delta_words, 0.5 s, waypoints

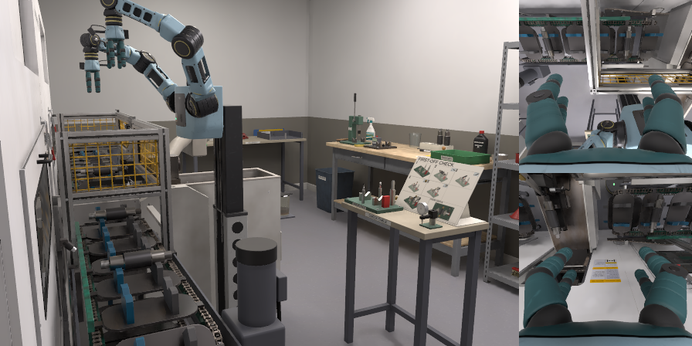R -766 -15 2106, 0 100 -1, 39 0 -92, 89, tips 19 -52 131, 19 53 131, -19 53 131, -19 -53 131. L -524 -104 1689, 0 100 0, -39 0 92, 112, tips 19 66 131, 19 -66 131, -19 -66 131, -19 66 131. Base. Camera 568, 0 18 98, 100 1 0

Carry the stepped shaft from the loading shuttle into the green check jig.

R left 43 down 34 away 129 tipaway 0 close 39t500513500i500483500m500483500r500517500 L left 1 near 1 tipaway 0 B500500500
